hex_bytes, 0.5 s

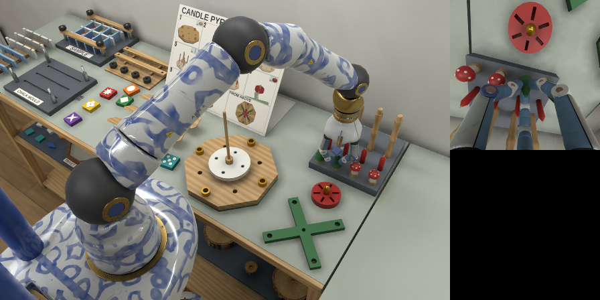R 239 815 726, 1 100 0, -63 0 78, 10, tips 0 -13 146, 13 7 146, -10 6 147. Base. Camera 879, -6 72 69, 100 8 0

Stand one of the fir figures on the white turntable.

7E987559A81B80990EFFF800800800800800800800800800800800800
